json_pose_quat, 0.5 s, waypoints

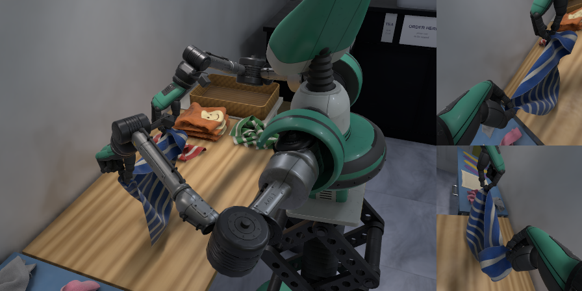R 447 51 323, 0 1 -100, 71 70 0, 0, tips 13 50 120, 20 60 126, 2 54 125, -12 50 122, -28 51 109. L 445 300 321, -1 0 -100, -88 48 1, 0, tips 16 -41 123, 17 -56 124, 7 -45 63, -10 -43 56, -22 -42 51. Base. Camera -93 1025 978, 31 -78 -55, -94 -35 -3
{"right": {"position": [0.447, 0.051, 0.323], "rotation": [0.001, -0.388, -0.922, -0.003], "gripper": 0.000, "thumb": [0.013, 0.050, 0.120], "index": [0.020, 0.060, 0.126], "middle": [0.002, 0.054, 0.125], "ring": [-0.012, 0.050, 0.122], "little": [-0.028, 0.051, 0.109]}, "left": {"position": [0.445, 0.300, 0.321], "rotation": [0.001, 0.511, -0.860, -0.003], "gripper": 0.000, "thumb": [0.016, -0.041, 0.123], "index": [0.017, -0.056, 0.124], "middle": [0.007, -0.045, 0.063], "ring": [-0.010, -0.043, 0.056], "little": [-0.022, -0.042, 0.051]}, "base": [0.000, 0.000, 0.000]}

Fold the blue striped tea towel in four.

{"right": {"position": [0.447, 0.053, 0.322], "rotation": [0.000, -0.388, -0.922, -0.002], "thumb": [0.020, 0.072, 0.107], "index": [0.019, 0.037, 0.117], "middle": [0.004, 0.045, 0.120]}, "left": {"position": [0.445, 0.302, 0.321], "rotation": [0.002, 0.511, -0.860, -0.003], "thumb": [0.019, -0.070, 0.107], "index": [0.022, -0.026, 0.107], "middle": [0.006, -0.045, 0.064], "ring": [-0.011, -0.043, 0.056], "little": [-0.021, -0.042, 0.051]}}
